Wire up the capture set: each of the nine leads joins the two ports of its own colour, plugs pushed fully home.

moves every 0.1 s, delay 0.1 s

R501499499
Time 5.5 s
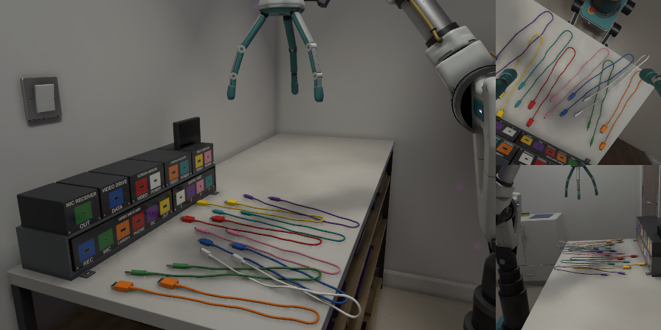C515 R516516444500600500462500408175t500404700i583548700m417548700e583444504

R499499504t500506500i495497500m505497500
R496499513t500512500i490494500m510494500
R495499515t500512500i490494500m510494500
R496499511t500511500i491495500m509495500
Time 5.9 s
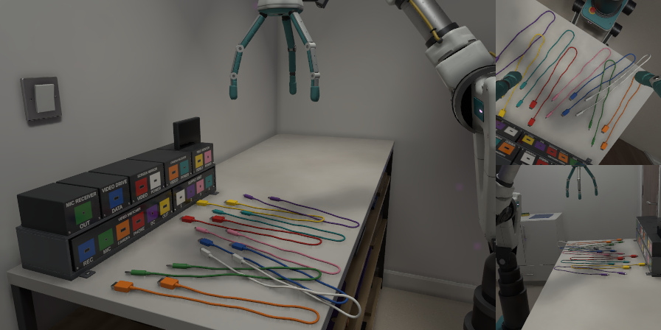C515 R515516448500600500462500408157t500415700i574542700m426542700e583445506

Rt500511500i490495500m510495500
Rt500511500i490495500m510495500
Rt500511500i491495500m509495500
Rt500511500i491494500m509494500
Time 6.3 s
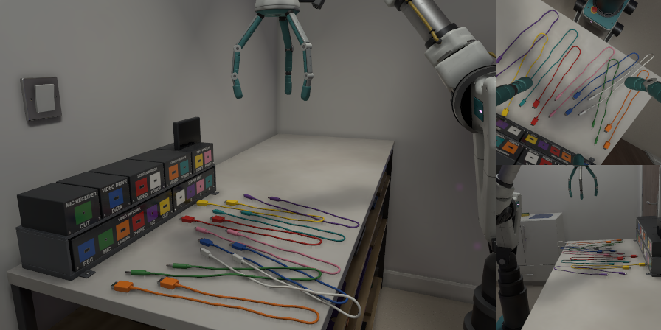C515 R514516449500600500462500408131t500429700i562536700m438536700e583445507

Rt500511500i491494500m509494500
Rt500511500i490494500m510494500
R501499497t500511500i490495500m510494500
R502498497t500511500i490494500m510494500
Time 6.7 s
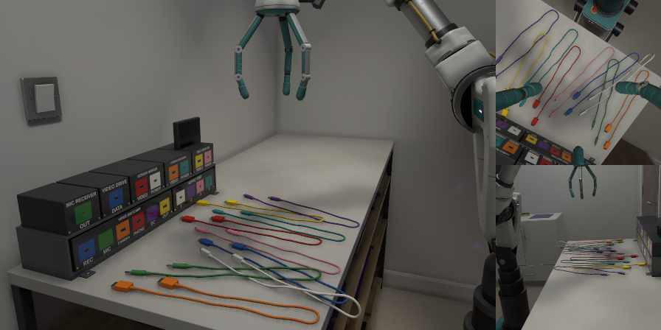C515 R514516449500600500462500408107t500441700i552530700m448530700e583445507

Rt500511500i490494500m510494500
Rt500512500i490494500m510494500
Rt500512500i490494500m510494500
Rt500512500i490494500m511494500
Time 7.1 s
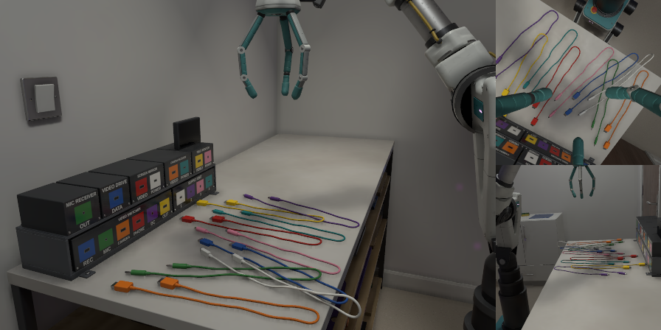C515 R515515449500600500462500408074t500458700i538522700m462522700e583445507

Rt500512500i489494500m511494500
Rt500513500i489494500m511494500
Rt500513500i489494500m511494500
Rt500506500i489494500m511494500 B500503500
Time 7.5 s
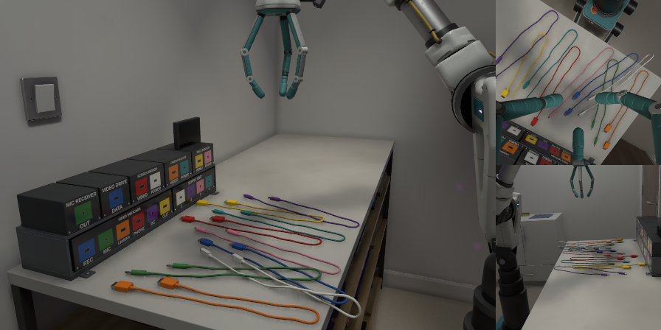C515 R515515449500600500462500408043t500474700i525514700m475514700e583445507

Rt500506500i495497500m505497500 B500512500
Ri496497500m504498500 B501525500
Rt500510497i490494496m510494496 B501538500
Rt500501500i498499500m502499500 B501550500
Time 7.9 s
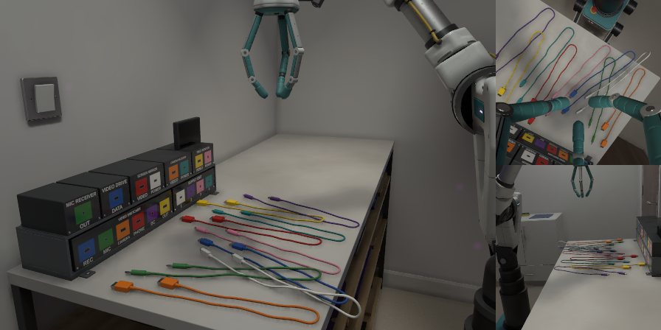C515 R512515442500600499462499408025t500482699i517509699m484510699e578445497

B501558500
B501562500
R500499498 B501563500
B501562500
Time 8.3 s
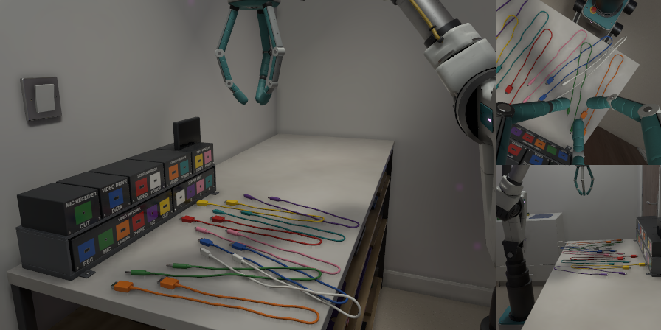C515 R500515415500600500462500408026t500481700i517510700m483510700e568445472

B501558500
B501551500
B501542501
B501532501
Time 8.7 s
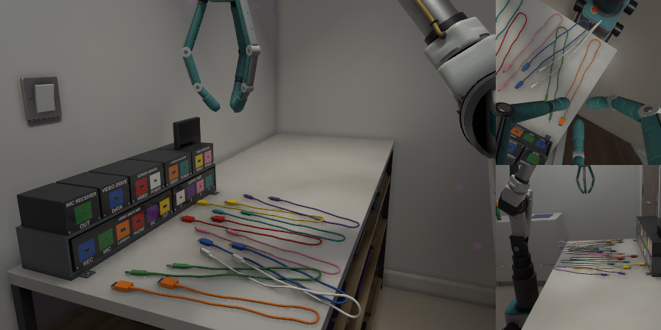C515 R491515394500600500462500408026t500481700i517510700m483510700e560445454

B500519500
hold
hold
hold
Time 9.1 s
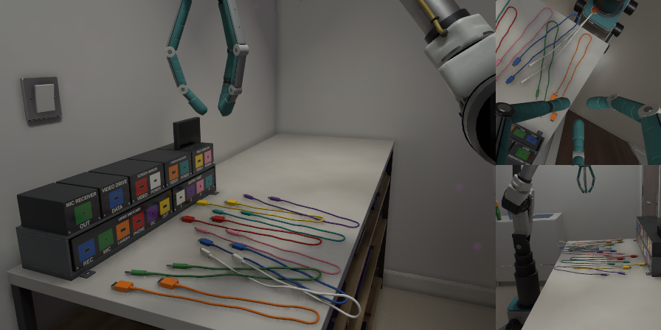C515 R489515391500600500462500408026t500481700i517510700m483510700e559445450

hold
hold
hold
hold
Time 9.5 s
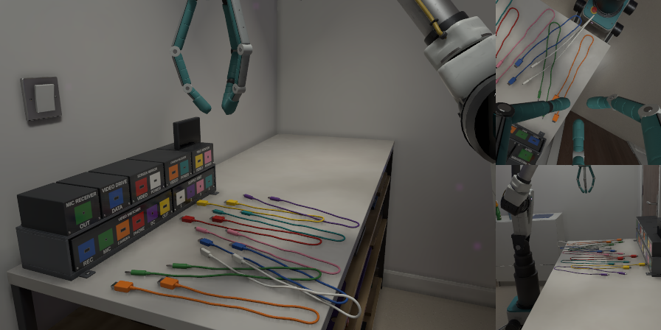C515 R490515392500600500462500408026t500481700i517510700m483510700e558445449

hold
hold
hold
hold
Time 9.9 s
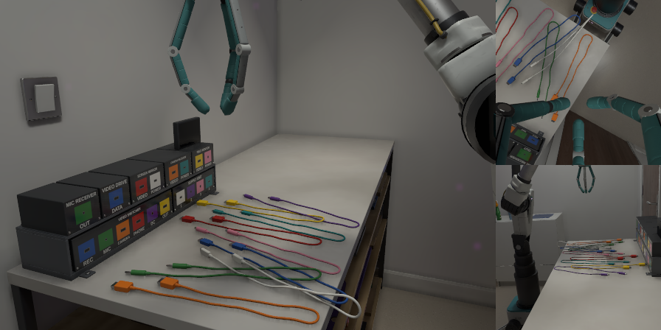C515 R490515391500600500462500408026t500481700i517510700m483510700e558445449

R500500501
R499501507499498501500
R498503515499497501500e499513520
R497505525498495502500e499520531
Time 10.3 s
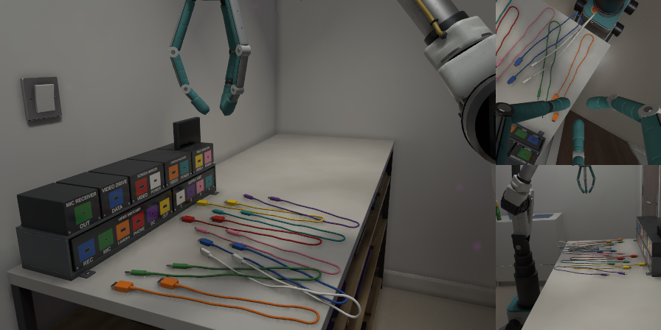C515 R489516393500600499463499407026t500481700i517510700m483510700e558446452

R495509535498494503500e499527540
R493512544497493504500e502534547
R493516553497493505500e505541552
R493521561498494506500e510547555
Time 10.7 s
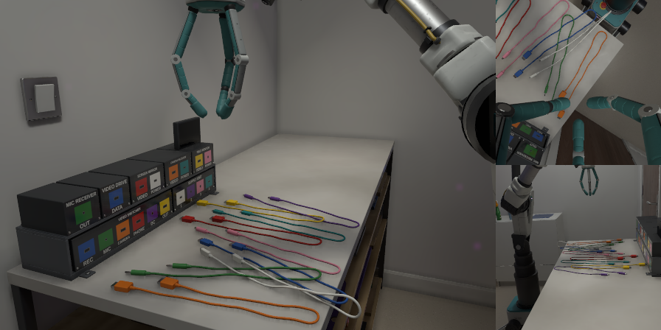C515 R487520407496600495471494405026t500481700i517510700m483510700e559457466

R494525570499495507500e516553557
R496529576500496507500e522557556
R499533582502498507500e528560553
R503537586503500507500e534560548
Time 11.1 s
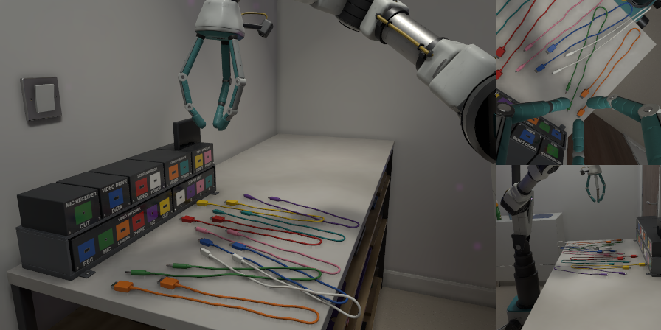C515 R484528429489599493476491403026t500481700i517510700m483510700e563470481

R509539588505502506500e539558542
R515538588507503506500e544555536
R521537584508504504500e546551530
R525535579509505503500e546546524
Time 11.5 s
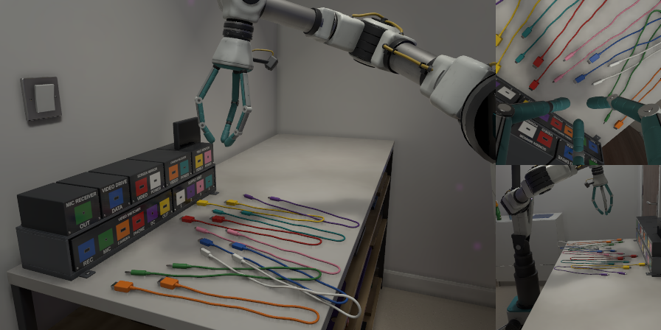C515 R487543464481598500474495404026t500481700i517510700m483510700e580494499

R527531571508506502500e542538517
R527527561508506501500e539531511
R524520550507505500500e532523507
R520514536506503499500e524518505
